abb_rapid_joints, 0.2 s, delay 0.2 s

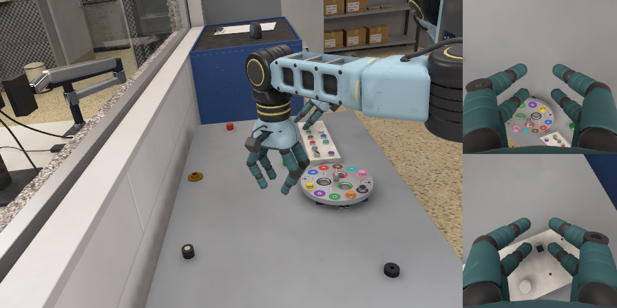R joints -33 19 11 137 3 -69 120, 385 -361 43, 59 -25 -77, -38 -92 0, 21, tips 19 -19 131, 19 18 131, -19 18 131, -19 -19 131. L joints 86 38 -90 92 -94 88 21, 506 153 145, 0 1 -100, 84 -54 0, 30, tips 18 23 131, 19 -23 131, -19 -22 131, -19 23 131. Torso joints 657. Base. Camera 540 767 531, 7 -88 -46, -99 -2 -11
T_ROB_R: MoveAbsJ [-33.4,18.6,11.1,136.7,2.7,-68.7,120.0], vmax, fine, tool0;
T_ROB_R: g_MoveTo 20.7;
T_ROB_R: Set_thumb [18.6,-18.5,131.1];
T_ROB_R: Set_index [18.6,18.4,131.2];
T_ROB_R: Set_middle [-18.6,18.2,131.1];
T_ROB_R: Set_ring [-18.6,-18.7,131.2];
T_ROB_L: MoveAbsJ [86.1,37.6,-90.0,91.9,-93.8,88.2,21.3], vmax, fine, tool0;
T_ROB_L: g_MoveTo 29.8;
T_ROB_L: Set_thumb [18.5,22.8,131.0];
T_ROB_L: Set_index [18.6,-23.2,131.0];
T_ROB_L: Set_middle [-18.6,-22.4,131.2];
T_ROB_L: Set_ring [-18.6,23.2,131.0];
Set_torso [656.9];
Set_base [0.0,0.0,0.0];

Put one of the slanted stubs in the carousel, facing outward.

T_ROB_R: MoveAbsJ [-33.3,18.1,10.8,136.1,1.9,-68.3,120.3], vmax, fine, tool0;
T_ROB_R: g_MoveTo 20.5;
T_ROB_R: Set_thumb [18.6,-18.4,131.4];
T_ROB_R: Set_middle [-18.6,18.1,131.1];
T_ROB_R: Set_ring [-18.6,-18.7,131.6];
T_ROB_L: g_MoveTo 29.6;
T_ROB_L: Set_thumb [18.5,23.2,131.0];
T_ROB_L: Set_index [18.6,-23.6,131.2];
T_ROB_L: Set_middle [-18.6,-22.6,130.8];
T_ROB_L: Set_ring [-18.6,23.6,131.0];
Set_base [-0.1,0.0,0.0];
